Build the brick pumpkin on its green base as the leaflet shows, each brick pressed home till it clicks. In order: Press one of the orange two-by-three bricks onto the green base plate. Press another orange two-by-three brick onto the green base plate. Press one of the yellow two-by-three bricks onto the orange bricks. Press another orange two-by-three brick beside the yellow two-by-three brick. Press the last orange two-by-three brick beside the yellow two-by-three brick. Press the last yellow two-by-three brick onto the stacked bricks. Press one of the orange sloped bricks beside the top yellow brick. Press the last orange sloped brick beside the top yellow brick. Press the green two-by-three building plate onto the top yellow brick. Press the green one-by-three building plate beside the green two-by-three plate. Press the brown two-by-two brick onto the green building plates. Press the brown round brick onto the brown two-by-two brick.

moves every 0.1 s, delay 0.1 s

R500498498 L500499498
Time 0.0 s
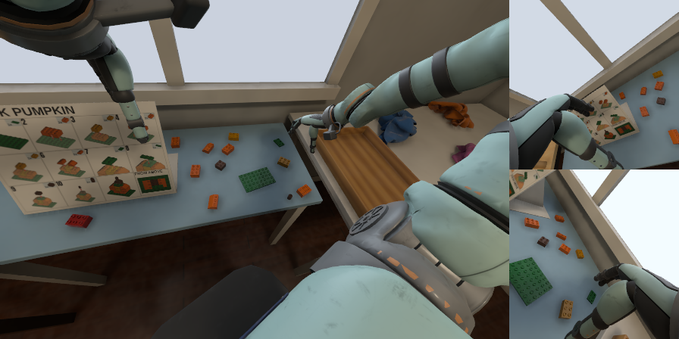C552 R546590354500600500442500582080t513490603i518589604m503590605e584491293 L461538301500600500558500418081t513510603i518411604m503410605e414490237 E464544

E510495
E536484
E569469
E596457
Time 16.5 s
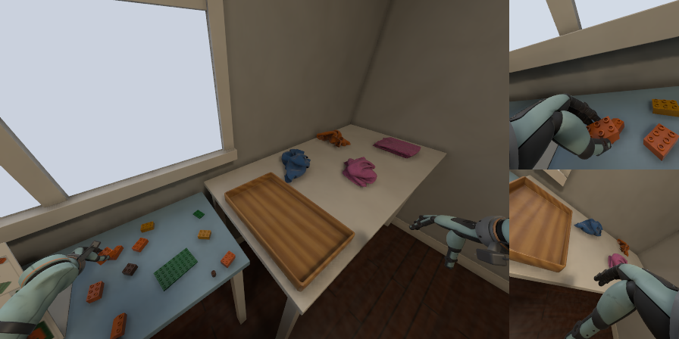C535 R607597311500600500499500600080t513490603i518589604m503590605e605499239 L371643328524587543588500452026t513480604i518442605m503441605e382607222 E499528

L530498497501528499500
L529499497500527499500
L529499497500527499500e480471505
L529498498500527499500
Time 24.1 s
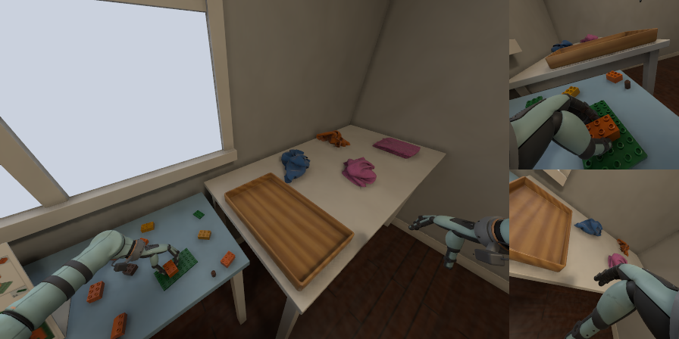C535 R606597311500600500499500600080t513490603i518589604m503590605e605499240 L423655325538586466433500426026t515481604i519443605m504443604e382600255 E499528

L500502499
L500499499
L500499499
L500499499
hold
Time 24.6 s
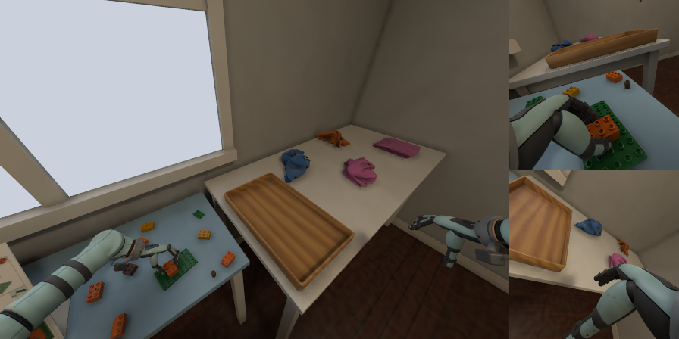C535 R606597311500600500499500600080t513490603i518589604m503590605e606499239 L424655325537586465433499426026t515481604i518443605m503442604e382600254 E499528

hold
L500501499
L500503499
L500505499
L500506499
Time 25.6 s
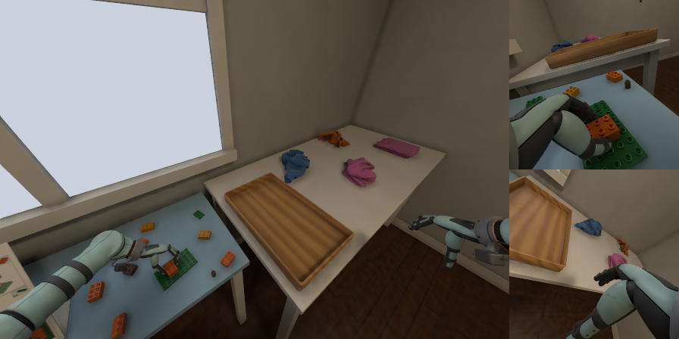C535 R606597311500600500499500600080t513490603i518589604m503590605e605499240 L423656325538586466433500426026t515481604i519443605m504443604e382601255 E499528

L500505498
hold
hold
L500503498
L500500498
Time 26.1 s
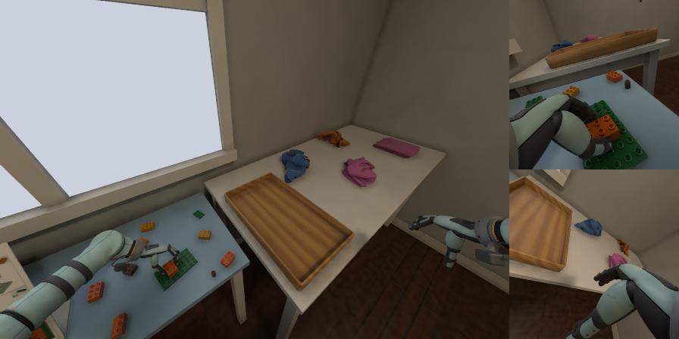C535 R606597311500600500499500600080t513490603i518589604m503590605e605499240 L424655325538586466433500426026t515481604i519443605m504443604e382600255 E499528

L500499498
L501498498
hold
hold
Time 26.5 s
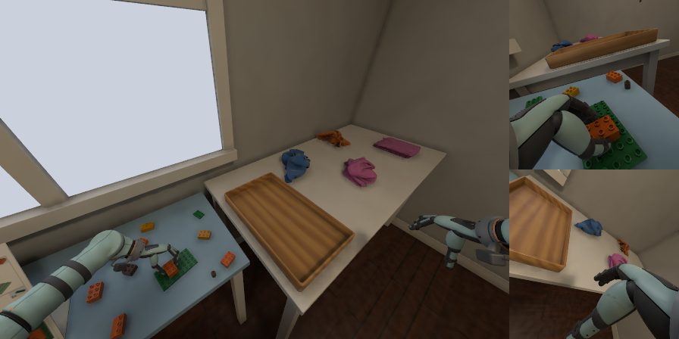C535 R607597311500600500499500600080t513490603i518589604m503590605e606499239 L424655324537586466433499426026t514481604i518443605m503442604e382600253 E499528

hold
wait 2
L500500500
L500501499
L500502499
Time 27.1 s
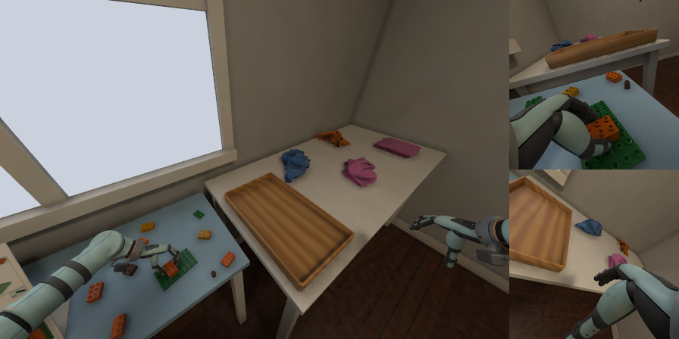C535 R607597311500600500499500600080t513490603i518589604m503590605e606499239 L424655324538586466433499426026t514481604i518443605m503442604e382600254 E499528

L500502499
L500502498
hold
hold
L500500498t501486497i499509498m500504499
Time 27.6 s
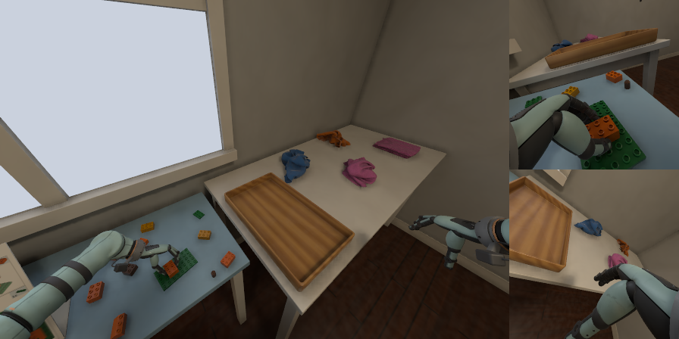C535 R606597311500600500499500600080t513490603i518589604m503590605e606499239 L424655325538586466433499425026t514481604i518443605m503442604e382600254 E499528

L500498498t499500500i500501500m500501500
Lt500501500i500499500m500499500
L500498499t500501500i500498500m500498500
Lt500501500i500498500m500498500
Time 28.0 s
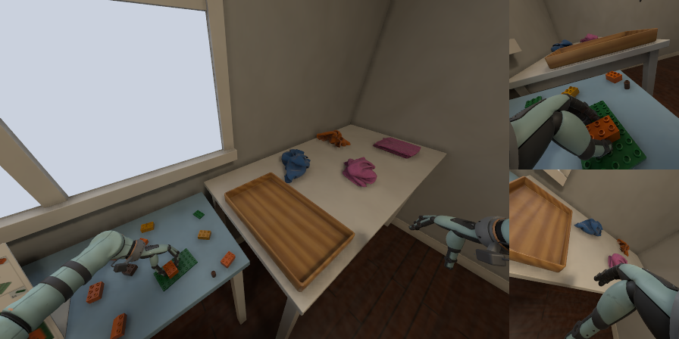C535 R607597311500600500499500600080t513490603i518589604m503590605e606499239 L424655324537586466433499426030t514484604i518441605m503441605e382600253 E499528

L500497499500501500500t500502500i500497500m500497500
L500491499t500507500i500492500m500492500
L500485499501500501500t499506500
L499483496507500508500t499504500
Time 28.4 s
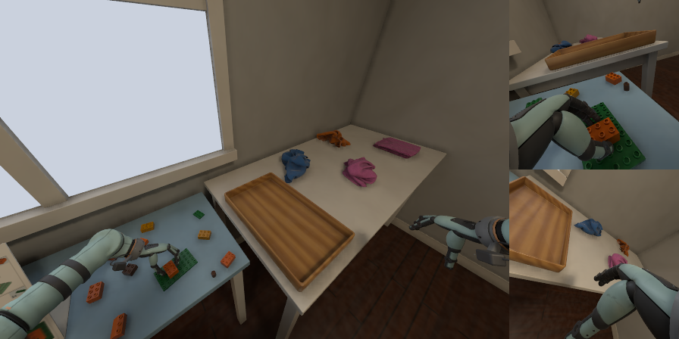C535 R607597311500600500499500600080t513490603i518589604m503590605e606499239 L424652324537587466433499426041t514488605i518435606m503434605e381598253 E499528

L497485491513500515500t499501500
L495491487517500518500m500500501
L494496485518500519500e488494472
L495499487516501517500
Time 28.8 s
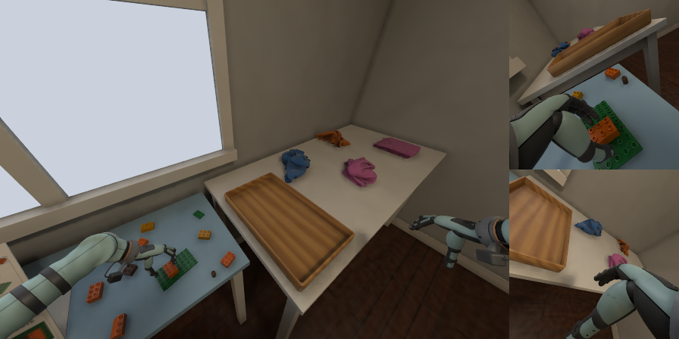C535 R607597311500600500499500600080t513490603i518589604m503590605e606499239 L421649320512599488433499426044t513490604i518433606m503432605e374594242 E499528

L496500491512501513500
L498503495507500507500
L499506499
L499508500
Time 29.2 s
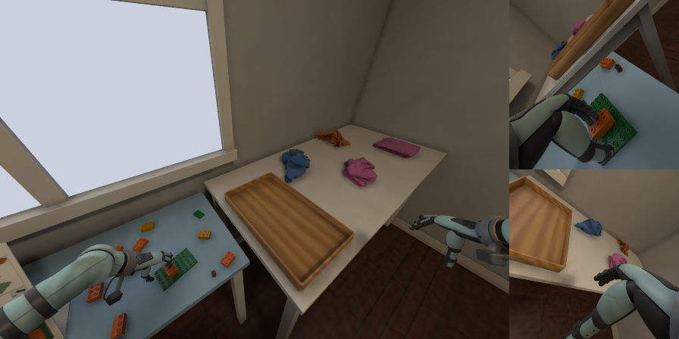C535 R607597311500600500499500600080t513490603i518589604m503590605e605499239 L420650318500600500433500426044t513489605i518433606m503433606e373594237 E499528

L500510499
L500510498
L499512498i499499500m501499500
hold
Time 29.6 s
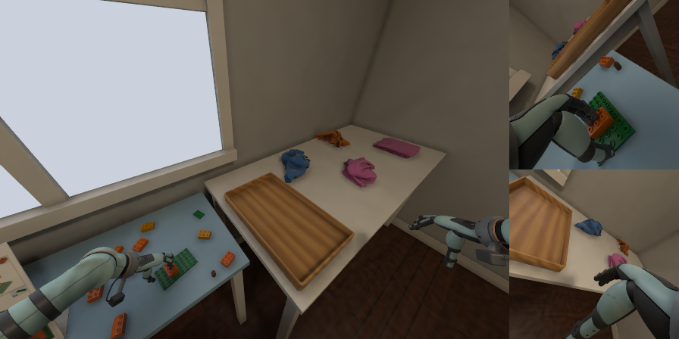C535 R606597311500600500499500600080t513490603i518589604m503590605e605499240 L420652319501600501433502426043t513489605i518434605m503434605e374596238 E499528

L499508498m501497501
L498502499i500497501
L498494499
L499488499m500498501
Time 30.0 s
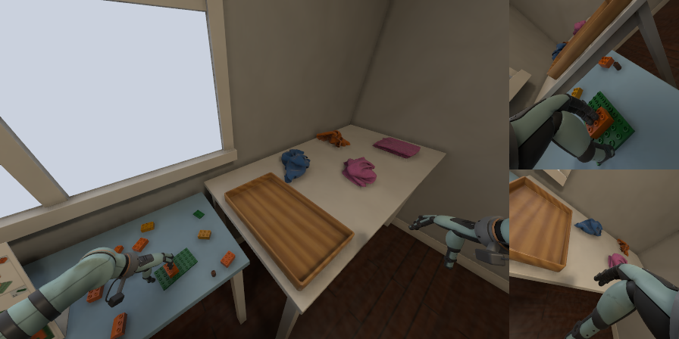C535 R607597311500600500499500600080t513490603i518589604m503590605e605499240 L420651318501600500433501426045t513489605i518432606m504432605e373595237 E499528

L500486499
L501490498i500501500m500501500
hold
L500498499
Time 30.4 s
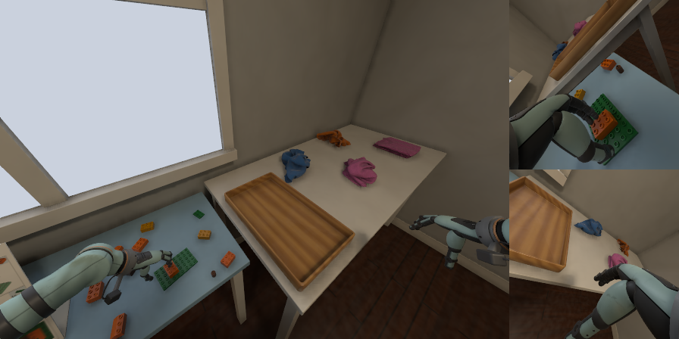C535 R606597311500600500499500600080t513490603i518589604m503590605e605499239 L420648318500600500433500426045t513489604i518432606m504432606e372592237 E499528

hold
hold
hold
hold
L499499500
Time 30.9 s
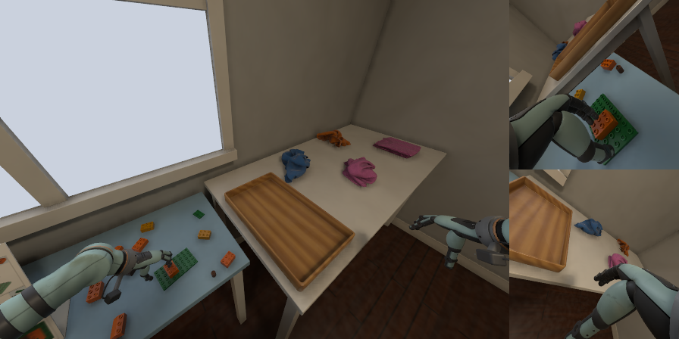C535 R607597311500600500499500600080t513490603i518589604m503590605e605499239 L420648318500600500433500426045t513489604i518432606m504432606e372592237 E499528

hold
L500499499
hold
hold
L497492502500499500500t500505500i500495500m500494500
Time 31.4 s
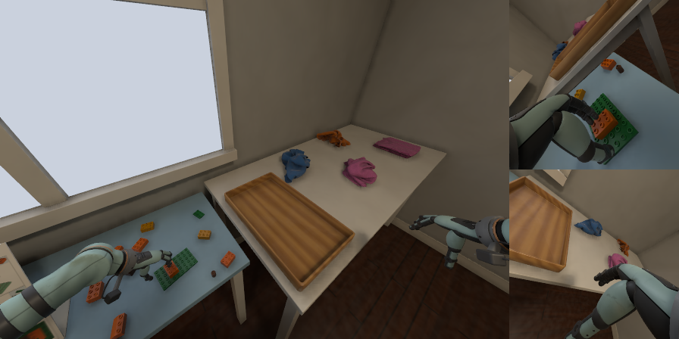C535 R607597311500600500499500600080t513490603i518589604m503590605e605499239 L420648318500600500433500426045t513489605i518432606m504432606e372592237 E499528

L492487506500496500500t500511500i500489500m500489500
L480490515500492500500t500511500i500489500m500489500
L468496524500489500500
L463498528500487500500
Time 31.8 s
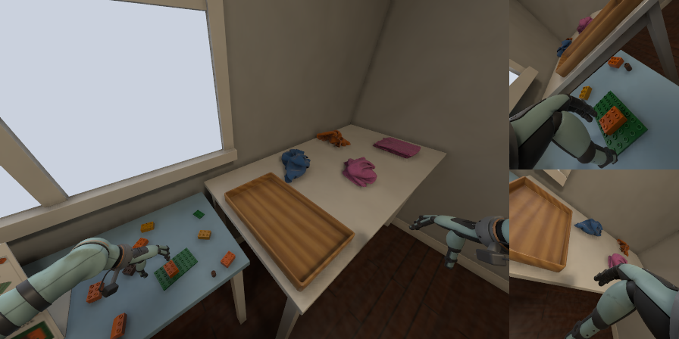C535 R606597311500600500499500600080t513490603i518589604m503590605e605499239 L413644324500600499440500420064t513499605i518422606m504422606e371590240 E499528

L462498528501486501500e504503512
L462498528501486501500
L462499528501486501500
L463499528501486501500
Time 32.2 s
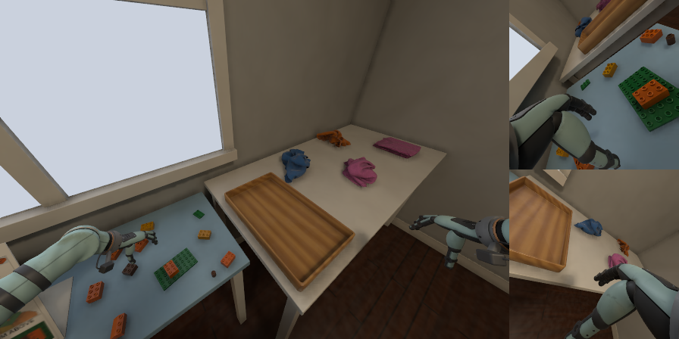C535 R607597311500600500499500600080t513490603i518589604m503590605e606499239 L396644336500600499457500410068t513501605i518421606m504421606e373590246 E499528

L466500526501486501500
L477506518501488501500
L489511508500491501500
L496507502
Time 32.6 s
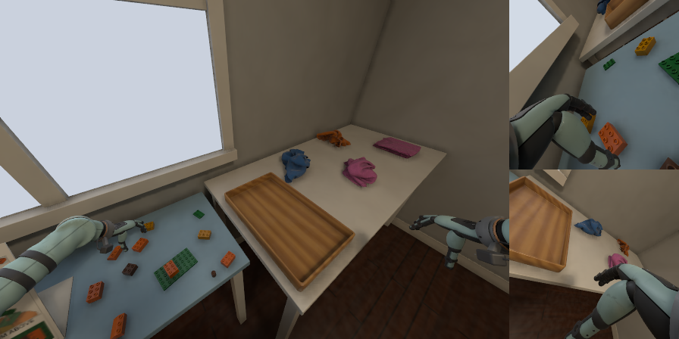C535 R607597311500600500499500600080t513490603i518589604m503590605e606499239 L384647346500600500475500403068t513501605i518421606m504421606e376592252 E499528

hold
L500499499501500500500
hold
hold
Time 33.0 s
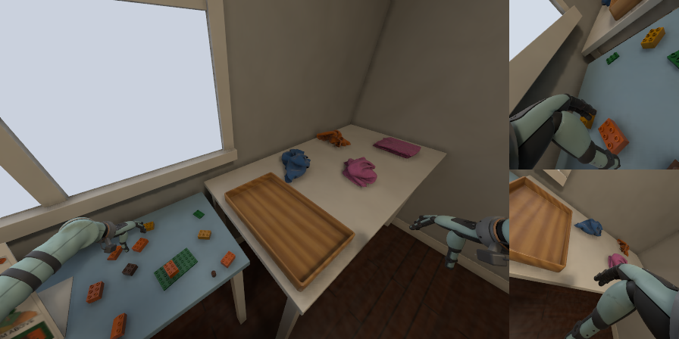C535 R607597311500600500499500600080t513490603i518589604m503590605e606499239 L384648346500600500477500403068t513501605i518421606m504421606e376592252 E499528

L501504500t500497500i500501500m500502500
L501510501t500495500i500503500m500504500
L501514501
L501514501t500495500i500503500m500504500
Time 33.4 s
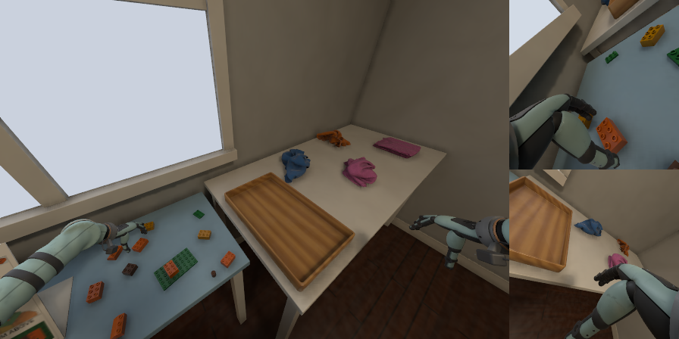C535 R607597311500600500499500600080t513490603i518589604m503590605e606499239 L384651347500600500477500403063t513498605i518422606m504423606e378595253 E499528

L500511500t500495500i500503500m500505500
L500507499t500495500
L500503499t500496500i500503500m500505500
Lt500496500i500503500m500505500
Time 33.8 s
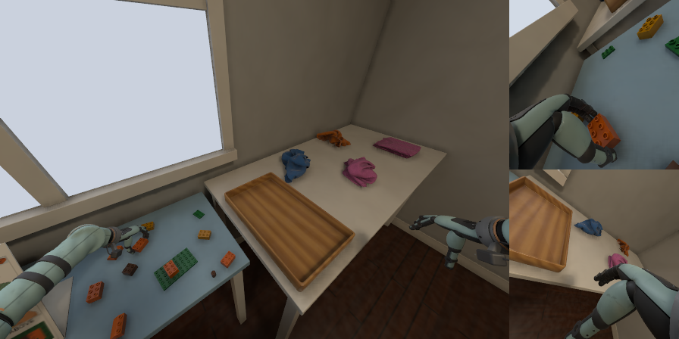C535 R607597311500600500499500600080t513490603i518589604m503590605e606499239 L384657347500600500477500403053t513493605i518425606m504428606e380597254 E499528

Lt500496500m500505500
Lt500496500i500503500m500506500
L500496499t500501500i500503500m500503500
L500494499500499500500m500500499
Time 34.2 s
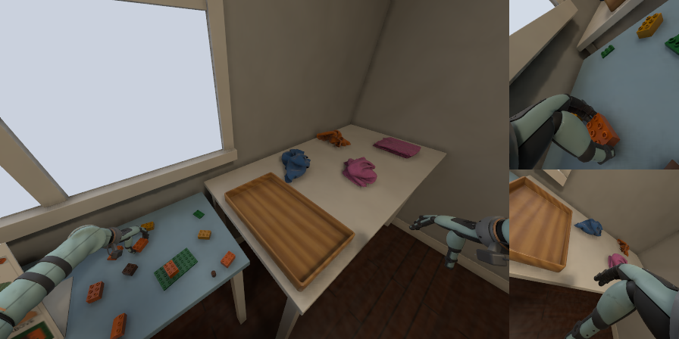C535 R607597311500600500499500600080t513490603i518589604m503590605e606499239 L384657347500600500477500403047t513490605i517429606m504433606e379596254 E499528

L501487499500497500500i500503500
L502480499500495500500i500504500
L506479497500492500500
L511482495500490500500i500505500
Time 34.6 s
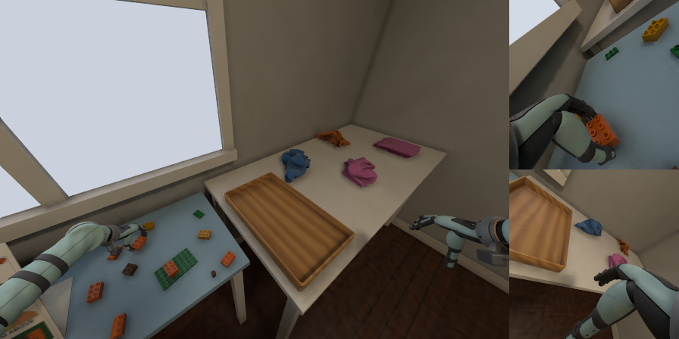C535 R607597311500600500499500600080t513490603i518589604m503590605e606499239 L384651347500600500483500401047t513492605i517432606m504432605e377594252 E499528

L514483494500489500500i500501499
L515484494500489500500t500487499i500508499m500504500
L518489493499488500500t502474496i500514497m500508499
L522494491499487500500t503466491i500521495m500511498
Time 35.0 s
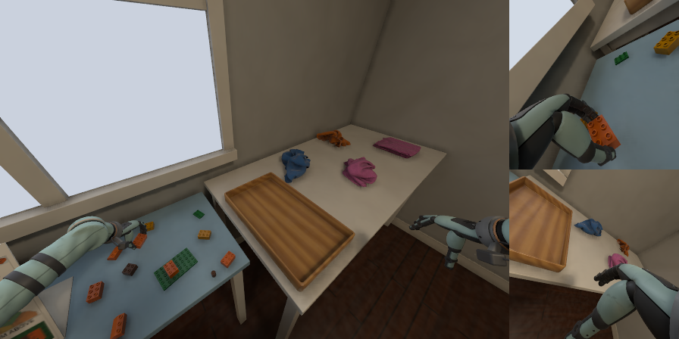C535 R607597311500600500499500600080t513490603i518589604m503590605e606499239 L390644345499600500500500400044t513490605i518434605m504433605e376593250 E499528

L524496490500487500500
L525496490500487500500t503467490i499523494m500512497
L527497489500486499500
L529498489500485499500
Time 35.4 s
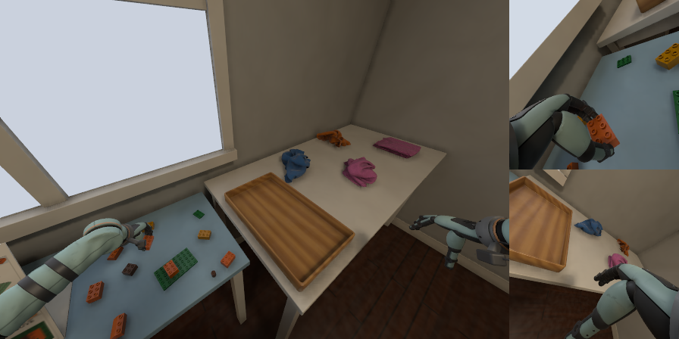C535 R607597311500600500499500600080t513490603i518589604m503590605e605499239 L401643341499600500520500402042t513488604i518434605m504434605e379599249 E499528

L531499488500484500500
L533500487500483500500
L533500487500482500500
L533499487500482500500
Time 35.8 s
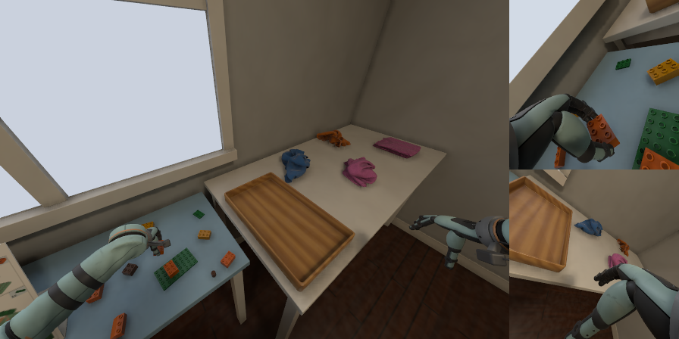C535 R607597311500600500499500600080t513490603i518589604m503590605e605499239 L415643335500600500544500410041t513488604i517434605m504434605e389609251 E499528

L533500487500482500500
L530502488500482501500
L520507492500484501500
L510512495500487500500
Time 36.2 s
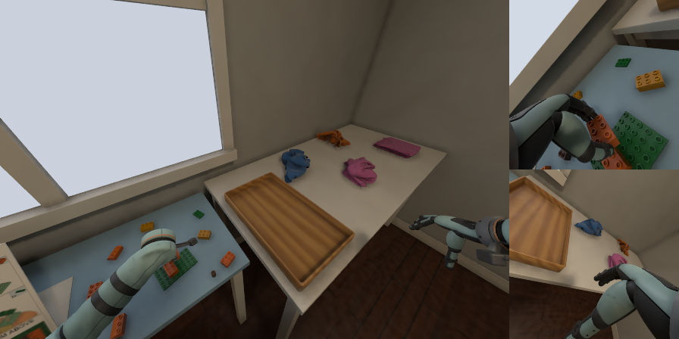C535 R606597311500600500499500600080t513490603i518589604m503590605e605499239 L428644331500600500567500426041t513488604i517434605m504434605e405619252 E499528

L503508497499492500500
L500502499
hold
L499499499
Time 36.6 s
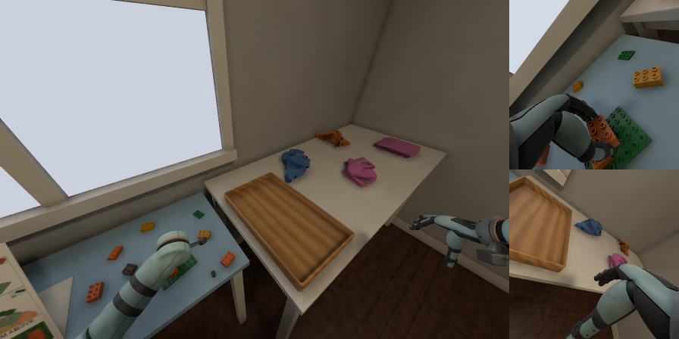C535 R606597311500600500499500600080t513490603i518589604m503590605e605499239 L430647330500600499574500433041t513488604i517434605m504434605e409621252 E499528

hold
hold
L497501498503500499500
L495504497505501499500
L496509498503501499500
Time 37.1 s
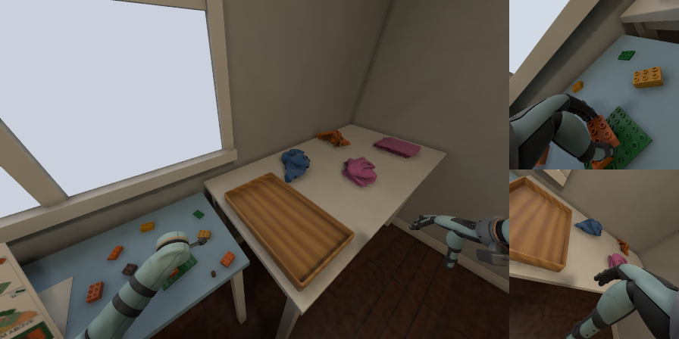C535 R606597311500600500499500600080t513490603i518589604m503590605e605499239 L429648330500600502574501433041t513488604i517434605m504434605e406621250 E499528

L498511499501500499500
L499508499
L498506498
L499505498
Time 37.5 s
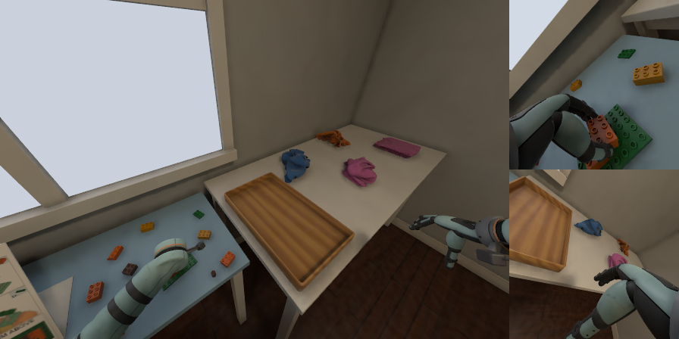C535 R606597311500600500499500600080t513490603i518589604m503590605e605499239 L428652330501600504574502432041t513488604i517434605m504434605e404620250 E499528

L499505498
L499505499
L499506499
L500508499
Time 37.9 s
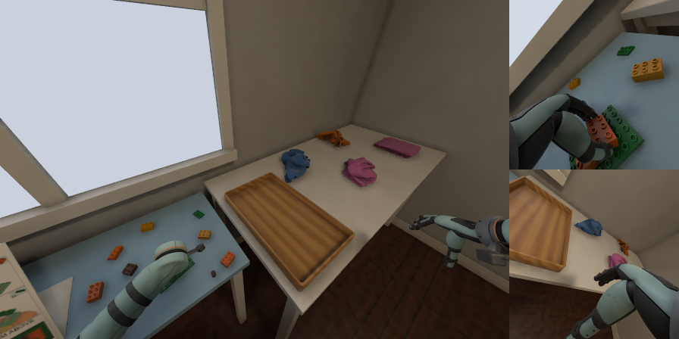C535 R606597311500600500499500600080t513490603i518589604m503590605e605499239 L428654330501600504574502432041t512488604i517435605m504434605e404620249 E499528

L500509499
L500509499
hold
L500504499
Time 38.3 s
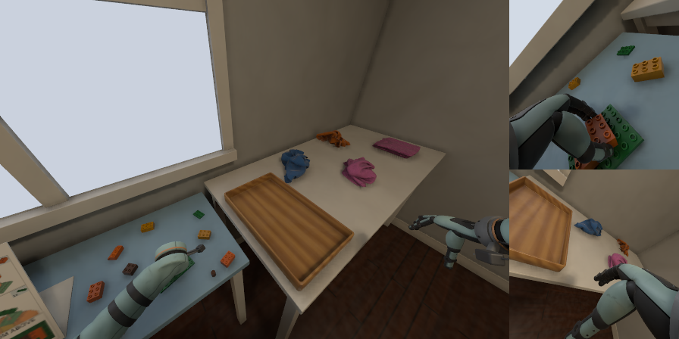C535 R606597311500600500499500600080t513490603i518589604m503590605e605499240 L428654330501600505574503432041t512488604i517435605m504434605e404620250 E499528

L500501499
L500501499
L500501499
hold
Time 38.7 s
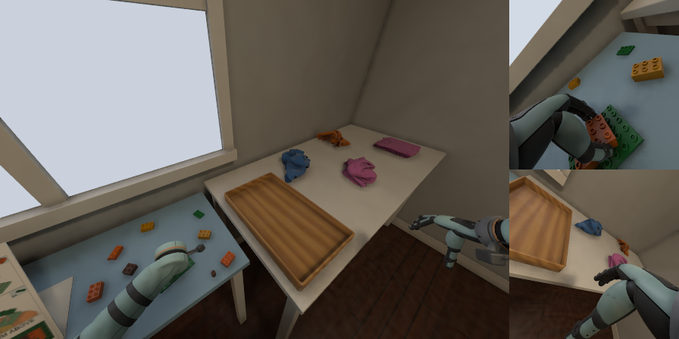C535 R606597311500600500499500600080t513490603i518589604m503590605e605499240 L428654330501600504574502432041t512488604i517435605m504434605e404621249 E499528

hold
L499499499500500500500
L499496499
L499494500e498498502
L500492499501500499500
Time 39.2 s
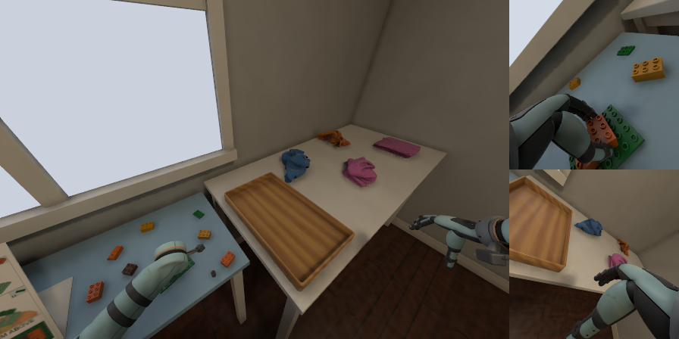C535 R606597311500600500499500600080t513490603i518589604m503590605e605499239 L428653329501600504574502432041t513488604i517435605m504434605e404620249 E499528

L499492498505500496500
L498493498508499493500
L498493497510499491500
L497493497511499490500
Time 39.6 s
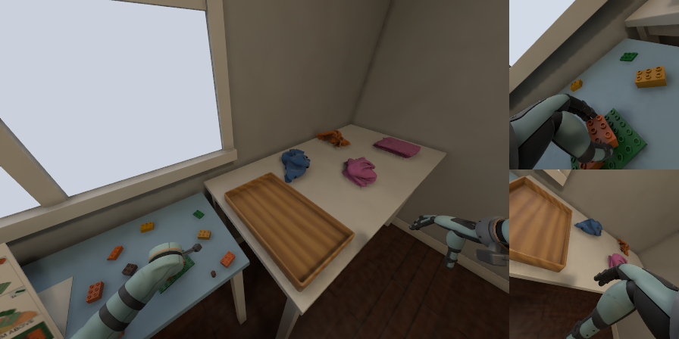C535 R606597311500600500499500600080t513490603i518589604m503590605e605499239 L428651329508599513574502433041t513488604i517435605m504434605e400619245 E499528

L496494496511499490500
L496495496511499490500
L497496496510500492500e486493485
L498497497507500494500e489494489
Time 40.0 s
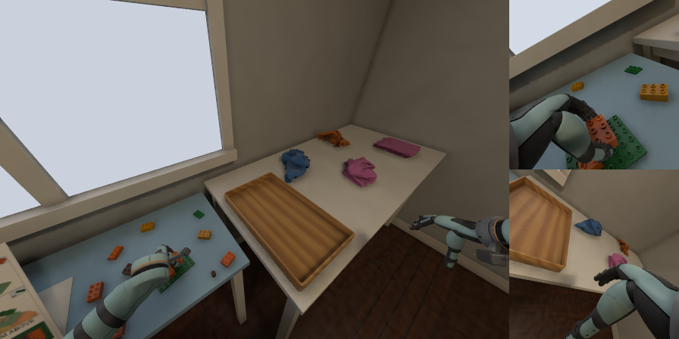C535 R606597311500600500499500600080t513490603i518589604m503590605e605499239 L427648329522593529575502434041t513488604i517435605m504434605e394617237 E499528

L499498498504500496500
hold
L499499499
hold
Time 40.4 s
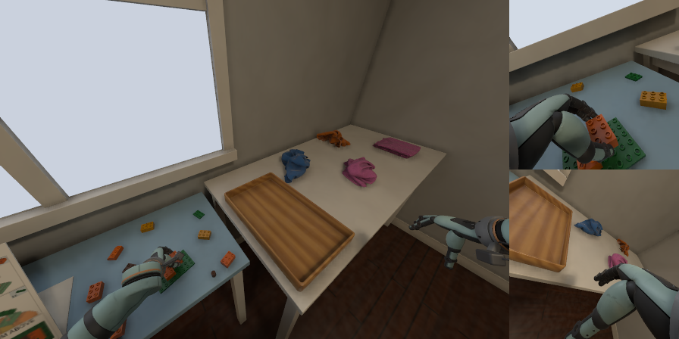C535 R606597311500600500499500600080t513490603i518589604m503590605e605499239 L427648328527590534575502434041t513488604i517435605m504434605e392616235 E499528

hold
hold
L500503498501499499500
L500507498502499498500
L499511498
